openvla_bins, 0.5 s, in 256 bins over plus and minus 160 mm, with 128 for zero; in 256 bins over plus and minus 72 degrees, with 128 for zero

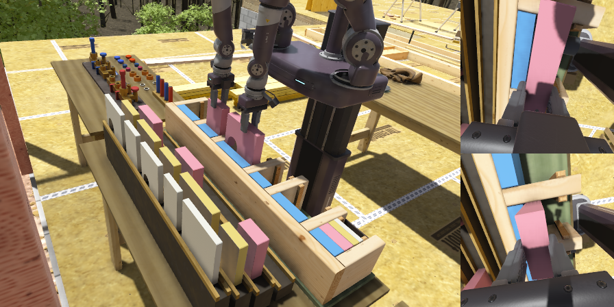R -46 -199 1331, -11 83 55, 83 -23 50, 36. L 67 -93 1191, -10 83 55, 83 -23 51, 35. Base. Camera 841, 10 -83 -55

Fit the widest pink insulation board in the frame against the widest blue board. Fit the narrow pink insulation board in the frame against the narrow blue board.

120 173 156 127 128 128 82 119 173 156 127 127 129 82 128 128 128
